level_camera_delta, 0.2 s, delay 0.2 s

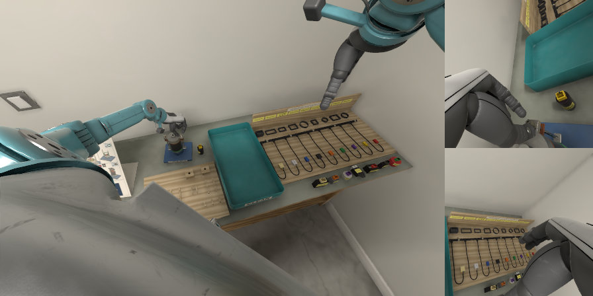R 225 205 310, 0 100 0, 55 0 84, 96, tips 15 -12 123, 21 106 124, 4 106 125. L -205 618 566, 1 100 0, -71 0 -70, 6, tips 15 -32 125, 16 -62 125, 6 -43 75. Base. Camera 782, 0 79 61, 100 0 0

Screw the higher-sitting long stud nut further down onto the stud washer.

R500500500 L500510500500492500499t500500500i500500500m500500499 B500500500
